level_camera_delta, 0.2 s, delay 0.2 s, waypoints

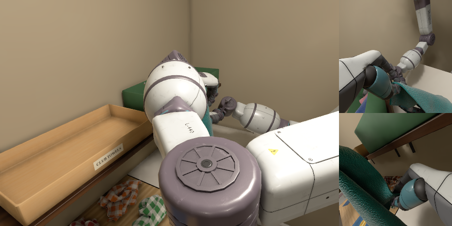R 112 523 850, -21 47 -86, -98 -4 21, 0, tips 22 48 154, 30 67 156, 5 63 154. L 123 318 782, 6 90 43, -80 30 -52, 0, tips 22 -50 152, 30 -70 154, 5 -69 153. Base. Camera 1518, -2 41 91, 100 5 0

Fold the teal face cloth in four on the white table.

R515493518509506500500t501516495i499488496m500497499 L496511498500498496500t500493497i500508497m500501500 B501500500
